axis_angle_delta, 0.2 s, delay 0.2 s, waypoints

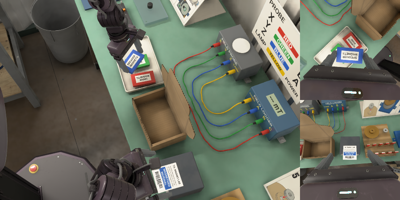R 465 -156 203, 59 8 -80, 13 -99 0, 110. L 485 280 98, 24 -23 -94, -70 -71 0, 84. Base. Camera 385 -351 1142, 11 40 -91, 97 -24 1

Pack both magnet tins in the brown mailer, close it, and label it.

right position: 0.1 0.0 0.0; rotation: 0.23 0.22 -0.95 0.4
left position: 1.8 -9.1 0.7; rotation: 0.00 0.00 1.00 23.2; gripper: 7.4
base: 0.0 0.1 0.0
